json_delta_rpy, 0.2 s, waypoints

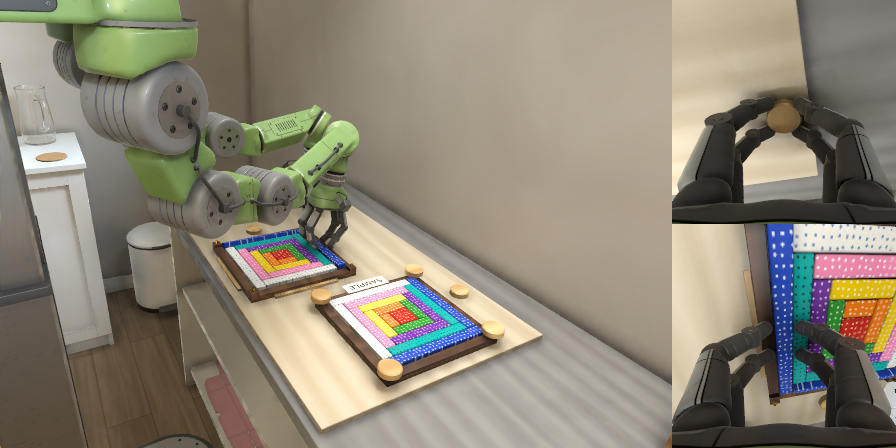R 513 67 48, -17 0 -99, -98 5 17, 24, tips 19 -20 146, 18 20 146, -18 21 146, -18 -19 146. L 633 310 26, 0 1 -100, 28 96 0, 19, tips 19 17 145, 18 -18 146, -18 -18 145, -18 18 145. Base. Camera -55 -837 594, 51 75 -42, 84 -54 5

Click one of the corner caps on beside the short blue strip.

{"right": {"position": {"x": 1.5, "y": -1.8, "z": 21.0}, "rotation": {"roll": -0.1, "pitch": -0.4, "yaw": 0.0}, "grip": 0.27, "thumb": {"thumb_x": 0.0, "thumb_y": -4.0, "thumb_z": 1.0}, "index": {"index_x": 0.0, "index_y": 5.5, "index_z": -0.1}, "middle": {"middle_x": 0.0, "middle_y": 4.0, "middle_z": 1.0}, "ring": {"ring_x": 0.0, "ring_y": -4.8, "ring_z": 0.0}}, "left": {"position": {"x": -0.5, "y": 0.0, "z": 9.6}, "grip": 0.02, "thumb": {"thumb_x": -1.0, "thumb_y": -9.0, "thumb_z": -3.0}, "index": {"index_x": 0.0, "index_y": 14.0, "index_z": -5.0}, "middle": {"middle_x": 0.0, "middle_y": 14.0, "middle_z": -5.0}, "ring": {"ring_x": 0.0, "ring_y": -14.0, "ring_z": -5.0}}}
